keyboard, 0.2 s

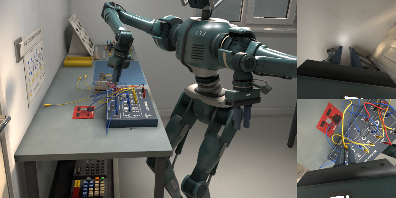R -136 452 1398, -19 97 13, 54 0 84, 9. L 328 448 944, 8 98 -16, -91 1 -41, 26. Base. Camera 628, 1 36 93, 100 -4 0

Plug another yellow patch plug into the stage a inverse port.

R> d53 f2 s16 i4 q13 j10 x9
